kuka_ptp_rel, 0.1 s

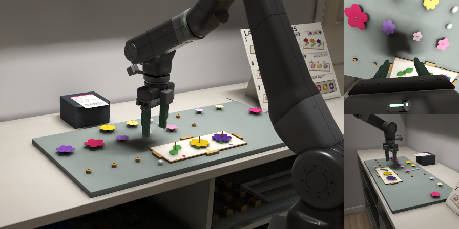R joints 26 41 78 0 61 -8, 516 -293 74, 0 0 -100, -31 -95 0, 67. Torso joints 377. Base. Camera 119 992 597, 25 -91 -34, -96 -28 5

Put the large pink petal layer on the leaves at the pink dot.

PTP_REL {A1 -1.77, A2 1.67, A3 -3.16, A4 -0.16, A5 1.70, A6 2.13}
